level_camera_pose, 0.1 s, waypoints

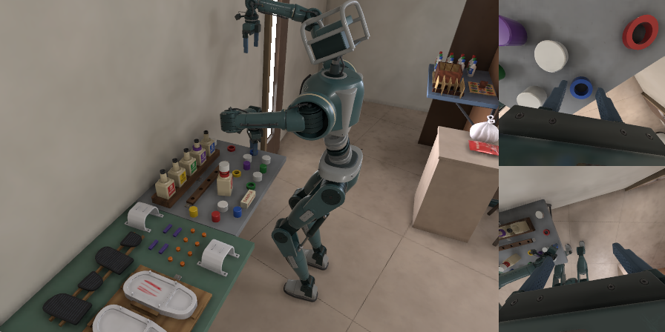R 13 522 1763, 0 100 0, 42 0 91, 110. L 29 959 1491, 0 100 0, -23 0 97, 54. Base. Camera 985, 1 58 81, 100 -1 0
R503630691500600500542500591110 L507740623500600500477500597054 B500500500

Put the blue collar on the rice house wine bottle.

L507742623499600501477499597054 B501500500
